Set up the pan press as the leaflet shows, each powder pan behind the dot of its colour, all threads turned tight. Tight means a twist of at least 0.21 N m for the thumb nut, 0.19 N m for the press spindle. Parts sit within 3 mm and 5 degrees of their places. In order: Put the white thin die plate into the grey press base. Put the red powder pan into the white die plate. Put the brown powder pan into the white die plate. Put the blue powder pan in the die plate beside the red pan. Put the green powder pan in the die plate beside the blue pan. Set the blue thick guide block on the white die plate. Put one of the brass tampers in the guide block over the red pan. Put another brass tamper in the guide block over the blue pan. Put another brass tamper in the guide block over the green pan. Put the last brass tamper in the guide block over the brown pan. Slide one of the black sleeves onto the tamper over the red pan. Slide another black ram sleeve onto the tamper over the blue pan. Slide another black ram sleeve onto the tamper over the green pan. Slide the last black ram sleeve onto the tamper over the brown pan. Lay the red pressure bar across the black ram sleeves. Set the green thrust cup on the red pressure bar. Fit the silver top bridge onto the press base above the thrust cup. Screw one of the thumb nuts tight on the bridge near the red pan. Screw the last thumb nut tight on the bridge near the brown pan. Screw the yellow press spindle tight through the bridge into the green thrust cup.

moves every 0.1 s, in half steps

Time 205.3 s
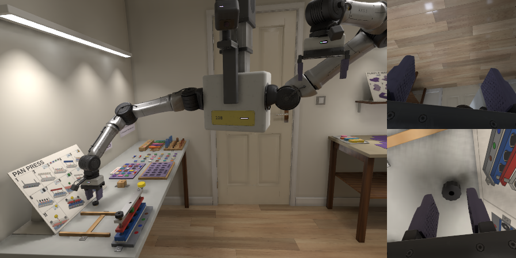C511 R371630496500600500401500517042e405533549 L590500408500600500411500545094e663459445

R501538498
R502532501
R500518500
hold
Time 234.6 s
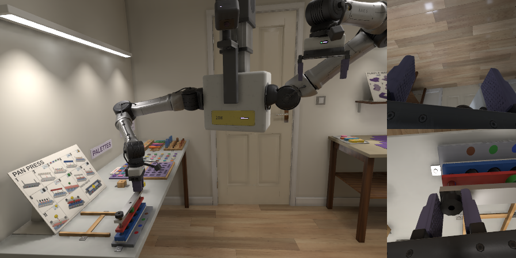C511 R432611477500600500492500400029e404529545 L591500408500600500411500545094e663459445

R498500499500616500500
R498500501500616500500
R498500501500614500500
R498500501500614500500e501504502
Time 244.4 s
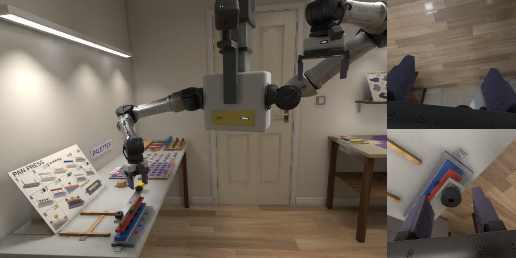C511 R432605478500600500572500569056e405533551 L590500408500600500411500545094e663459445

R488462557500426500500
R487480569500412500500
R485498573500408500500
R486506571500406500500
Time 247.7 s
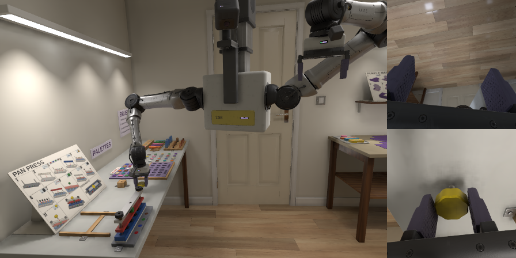C511 R422629526500600500400500498045e411521578 L590500408500600500411500545094e663458445

hold
hold
hold
R498496499500498500500
R499480498500492500500
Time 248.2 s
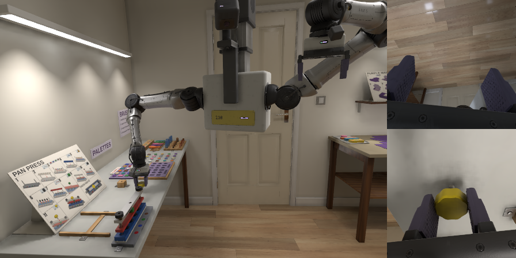C511 R422629526500600500400500497042e411521578 L590500408500600500411500545094e663458445

R501458490500484500500
R503440468500466500500
R505430445500446500500
R507432425500428500500
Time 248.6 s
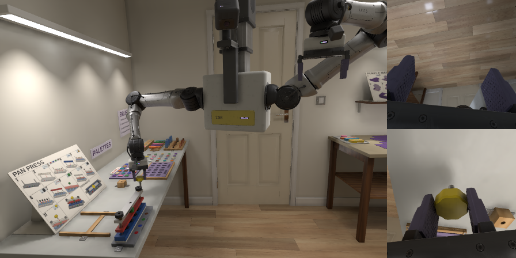C511 R423616517500600500406500467042e412518580 L590500408500600500411500545094e663458445

R509438417500418500500
R511446412500412500500
R509450409500410500500
R509454409500406500500
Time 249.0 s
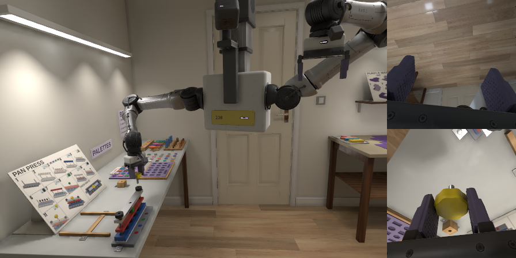C511 R425604499500600500444500417042e409522572 L590500408500600500411500545094e663458445

R509458409500406500500
R509460409500406500500
R510462407500406500500e483518422
R510464407500406500500
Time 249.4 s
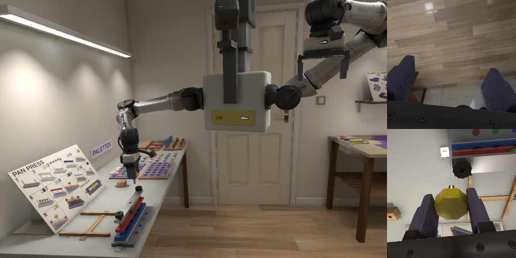C511 R427596479500600500510500400042e405527557 L590500408500600500411500545094e663459445

R509466403498408499500
R510474399498412499500
R510486401500420500500
R510508413500432500500
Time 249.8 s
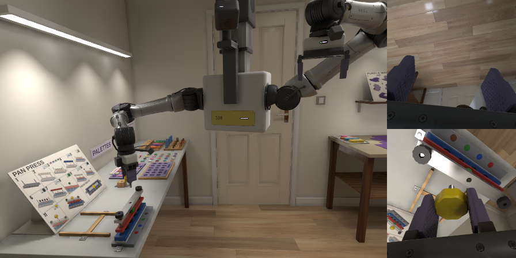C511 R429591459500600500565500424042e404531538 L590500408500600500411500545094e663459445

R507528431500446500500
R505544460498464499500
R502546484498480501500e505514481
R500532500499490502500e502504492
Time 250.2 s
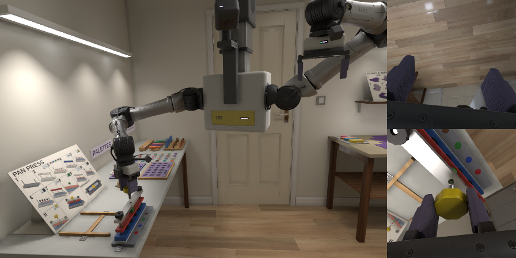C511 R430600451500600500581500442042e405535527 L590500408500600500411500545094e663459445

hold
hold
hold
R500504500500484500500
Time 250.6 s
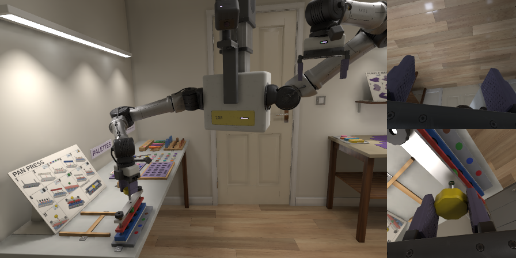C511 R429601451500600500582500443042e405535527 L590500408500600500411500545094e663459445

R498510499500468500500
R498516499500460500500
R500514500500460500500
R500512500500462500500
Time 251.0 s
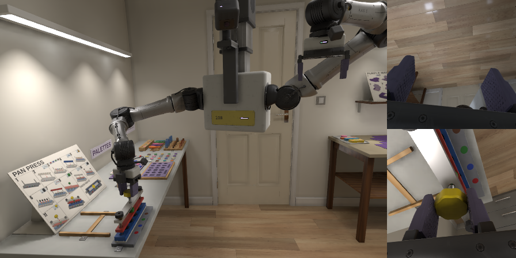C511 R429603451500600500594500466042e406535527 L590500408500600500411500545094e663459445

R500512500500462500500
R500514500500460500500
R500516500500460500500
R500516500500460500500
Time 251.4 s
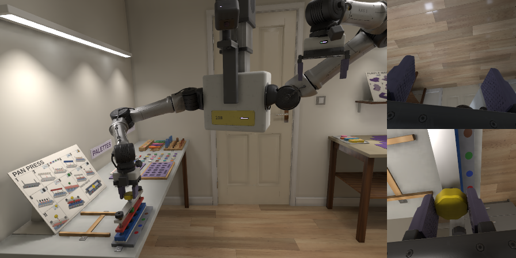C511 R429607451500600500600500498042e406536526 L590500408500600500411500545094e663459445

R500512500500470500500
R500506500500522500500
R500502500501578498500
R500502500500608500500e501506502
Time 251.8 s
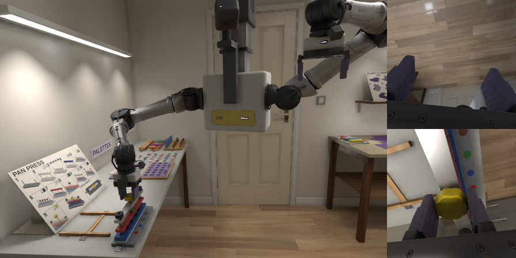C511 R429608451500600500598500481042e406537526 L590500408500600500411500545094e663459445

R500502500500614500500
R500502500500614500500
R500502500500614500500
R500502500500612500500
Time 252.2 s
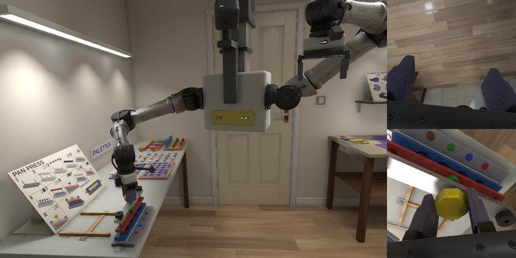C511 R429608451500600500544500410042e407539527 L590500408500600500411500545094e663458445

R500502500500612500500e501506504
R500502500500614500500
R500502500500614500500
R500502500500614500500
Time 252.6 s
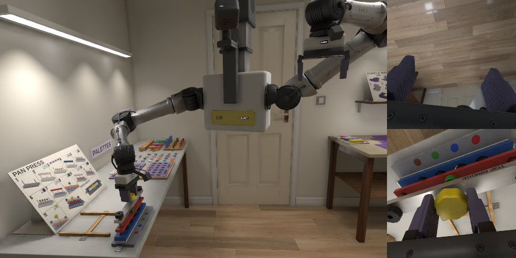C511 R429608451500600500474500403042e407541527 L590500408500600500411500545094e663458445

R500502500500612500500
R500502500500612500500e501508502
R500502500500612500500
R500502500500612500500
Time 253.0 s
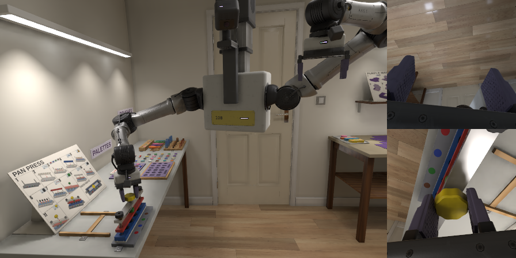C511 R429608451500600500408500462042e408543528 L590500408500600500411500545094e663459445

R500502500500612500500
R500502500500614500500
R500502500500614500500e502506499
R498502499500612500500
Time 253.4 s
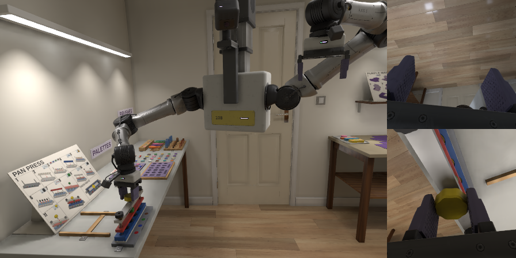C511 R429608451500600500409500541042e408546529 L590500408500600500411500545094e663459445

R498502499500612500500
R498502499500612500500
R498502499500614500500
R498502499500614500500
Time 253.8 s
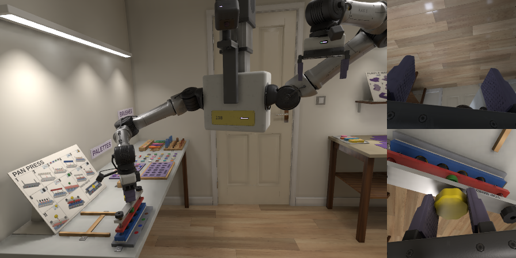C511 R429608451500600500468500595042e409548529 L590500408500600500411500545094e663459445

R498502499500612500500
R498502499500612500500e504510501
R498502499500612500500
R498502499500612500500
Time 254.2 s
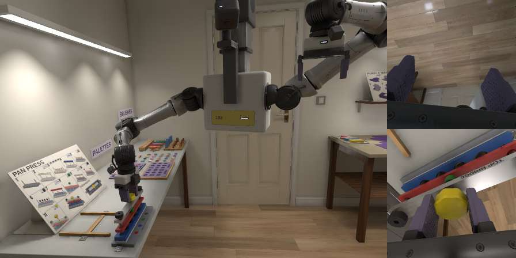C511 R429608451500600500547500588042e410551530 L590500408500600500411500545094e663459445

R498502501500606500500
R498500501500568500500
R498500501500526500500
hold
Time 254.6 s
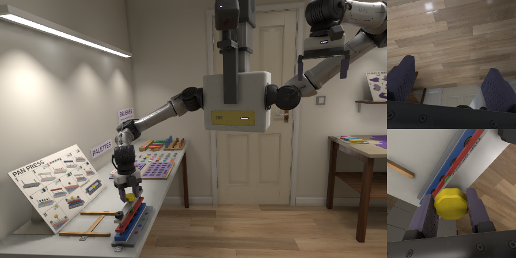C511 R429608451500600500578500563042e411553531 L591500408500600500411500545094e663459445

hold
R498502501500500500510
R498502501500498500509
hold
hold
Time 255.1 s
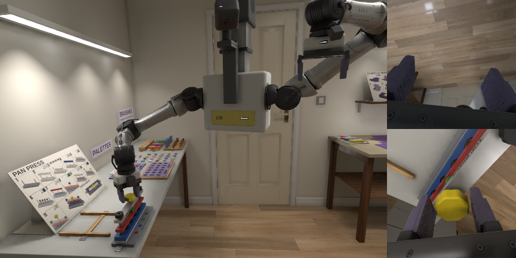C511 R429608451500600500577500563051e411554531 L590500408500600500411500545094e663459445

R502500501501492498500
R502498499500456500500
R501498498500414500500e493482496
R498500499500392500500
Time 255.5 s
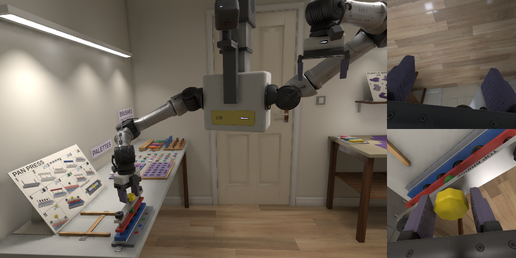C511 R429608451500600500545500589051e411552530 L590500408500600500411500545094e663459445

R498500499500388500500
R502500501500388500500
R502500501500388500500
R500500500500388500500e493480496
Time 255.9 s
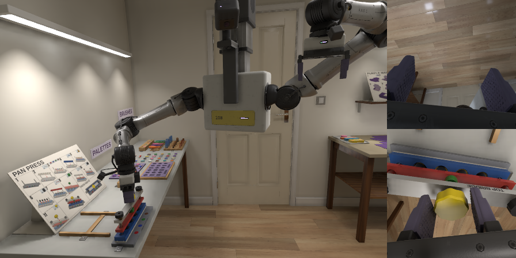C511 R429608451500600500466500594051e410549530 L590500408500600500411500545094e663459445

R498498499500388500500
R498498499500388500500
R500500500500390500500
R502500501500388500500
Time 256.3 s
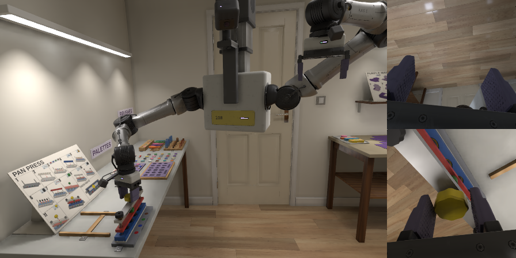C511 R429608451500600500409500540051e408546529 L590500408500600500411500545094e663459445

R500500500500388500500
R500500500500388500500
R500500500500388500500
R500500500500388500500e495484495
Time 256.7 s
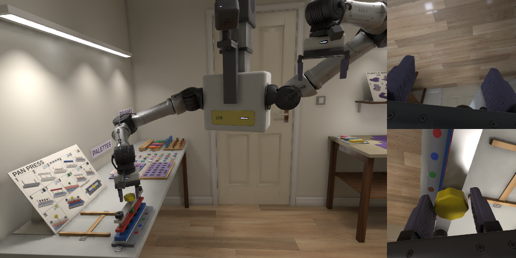C511 R429608451500600500408500461051e408544528 L590500408500600500411500545094e663459445

R500500500500388500500
R500498500500388500500
R500500500500388500500
R500500500500388500500
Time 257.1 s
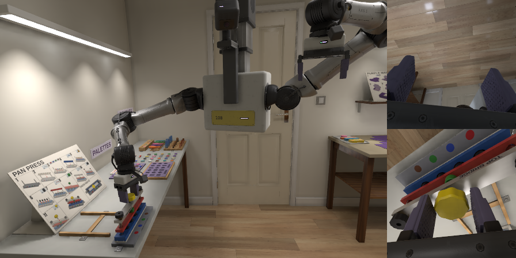C511 R429608451500600500456500410051e407542528 L590500408500600500411500545094e663459445

R500500500500388500500
R500500500500388500500e497486495
R500500500500390500500
R500500500500388500500
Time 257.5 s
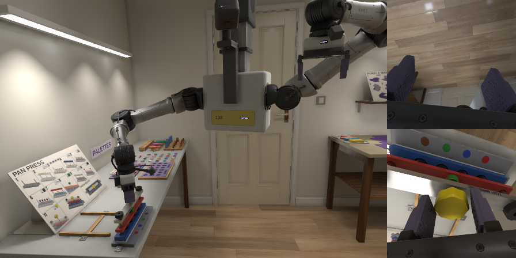C511 R429608451500600500545500410051e407539527 L590500408500600500411500545094e663458445

R500500500500388500500
R500500500500388500500
R500500500498388499500e497486495
R500500500498388499500
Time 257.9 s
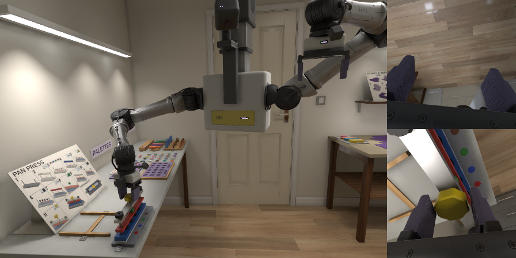C511 R429608451500600500596500471051e406538526 L590500408500600500411500545094e663459445

R500500500500396500500
R500500500500434500500
R500500500500474500500
hold
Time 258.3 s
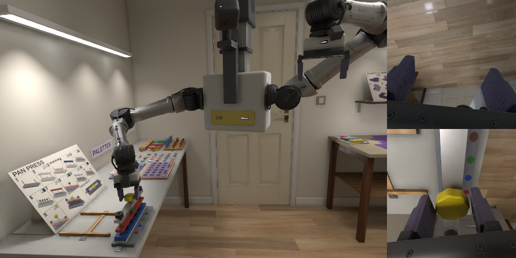C511 R429608451500600500599500511051e406536526 L590500408500600500411500545094e663459445

hold
R500500500500500500484
hold
hold
hold
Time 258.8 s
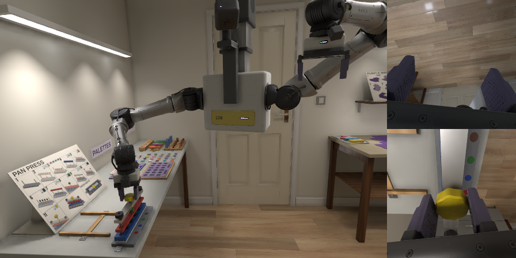C511 R429608451500600500599500511043e406536526 L590500408500600500411500545094e663459445

hold
hold
R500500500500508500500
R500500500500548500492
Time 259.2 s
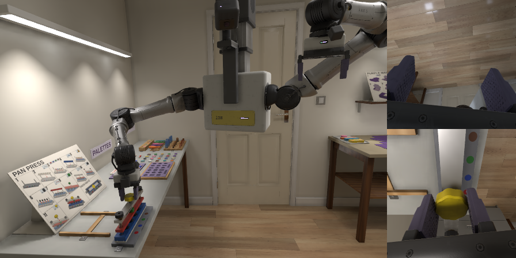C511 R429608451500600500600500505042e406536526 L590500408500600500411500545094e663459445

R500500500500590500500
R500500500500610500500
R498500499500614500500e502506501
R498500499500614500500
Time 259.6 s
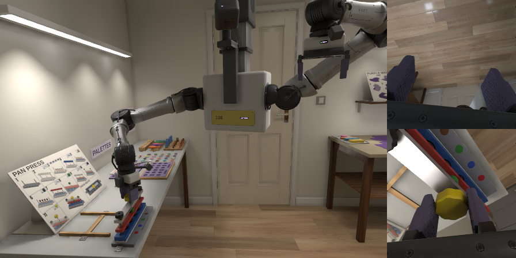C511 R429608451500600500574500433042e406538526 L591500408500600500411500545094e663458445

R498500499500614500500
R498500499500616500500
R498500499500616500500
R498500499500616500500e501508502
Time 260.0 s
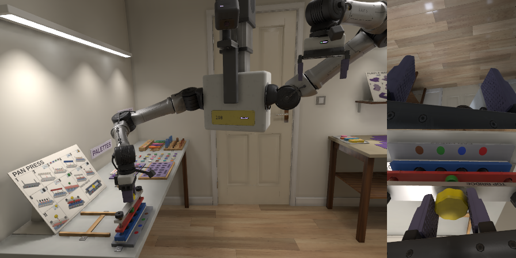C511 R429608451500600500499500400042e407541527 L591500408500600500411500545094e663458445

R498500499501616498500
R498500499501614498500
R498500499500616500500
R498500501500616500500e501506502
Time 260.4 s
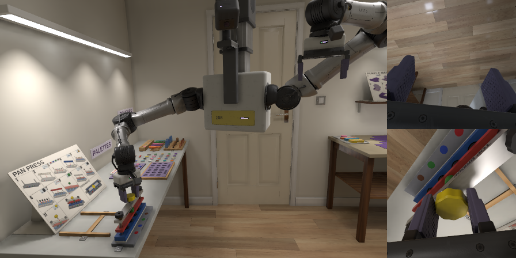C511 R429608451500600500425500433042e408543528 L591500408500600500411500545094e663459445

R498500501500616500500
R498500501500614500500
R499500502500614500500
R499500502501616498500
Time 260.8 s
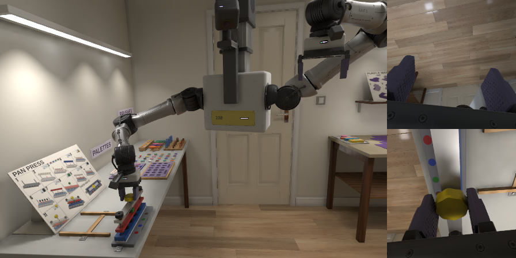C511 R429608451500600500401500511042e408545529 L590500408500600500411500545094e663459445

R499500502501616498500e504510501
R499500502501614498500
R499500502501616498500
R499500502501616498500
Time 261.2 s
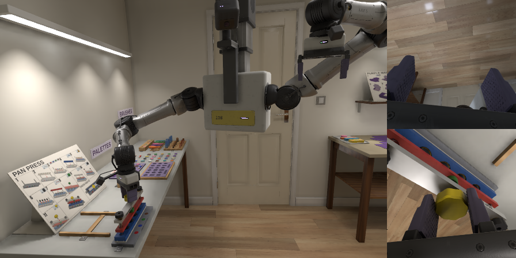C511 R429608451500600500442500581042e409548529 L590500408500600500411500545094e663459445

R500500500500614500500e503510503
R500500500500614500500
R500500500500614500500
R500500500500614500500
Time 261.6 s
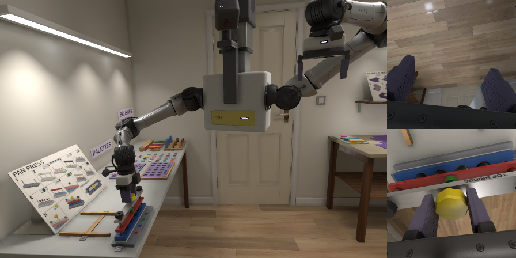C511 R429608451500600500521500598042e410551530 L590500408500600500411500545094e663459445

R500500500500614500500e503510503
R500500500500616500500
R500500500500608500500
R500500500500568500500
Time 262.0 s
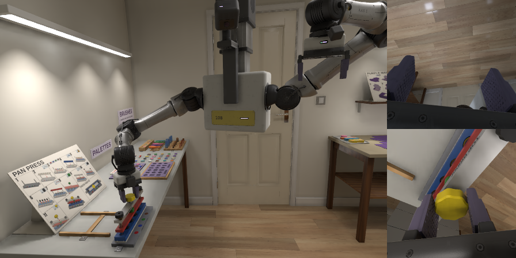C511 R429608451500600500584500555042e411553530 L590500408500600500411500545094e663459445

R500500500500526500500
hold
hold
R500500500500500500510
R500500500500500500508
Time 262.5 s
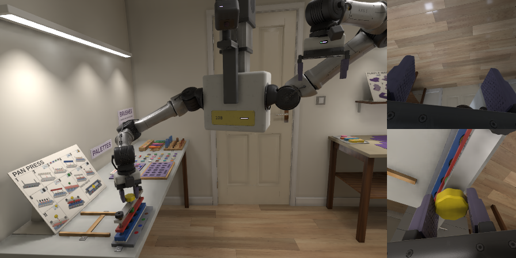C511 R429608451500600500586500551042e411554531 L590500408500600500411500545094e663459445

hold
hold
R500500500500492500500
R500500500500454500500
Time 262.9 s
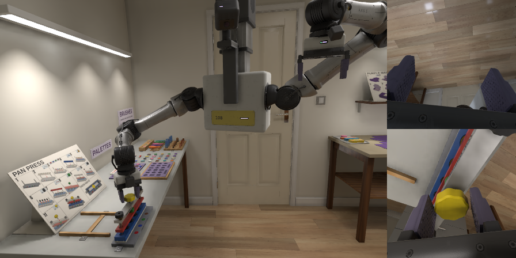C511 R429608451500600500583500556050e411554531 L590500408500600500411500545094e663459445

R498500499500412500500
R498500499500390500500e492480498
R500500500500386500500
R500500500500386500500
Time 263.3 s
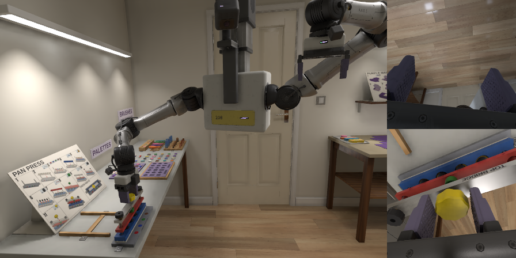C511 R429608451500600500519500598050e410551530 L590500408500600500411500545094e663458445

R502500501500386500500
R500500500500384500500
R500500500500384500500e493482496
R500500500500386500500
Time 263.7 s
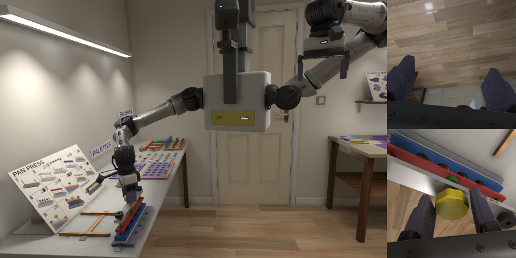C511 R429608451500600500440500580050e409548529 L590500408500600500411500545094e663459445

R500498500500386500500
R500500500501386498500
R500500500500386500500
R500500500500386500500
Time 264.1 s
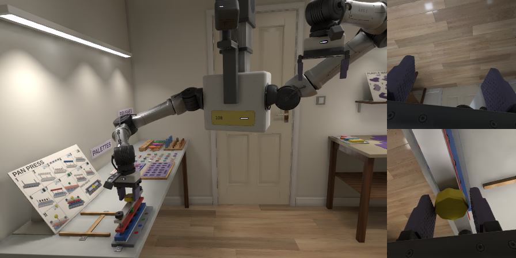C511 R429608451500600500402500520050e408546529 L590500408500600500411500545094e663459445

R500500500500384500500e495484495
R500500500500384500500
R500500500500384500500
R500500500500386500500
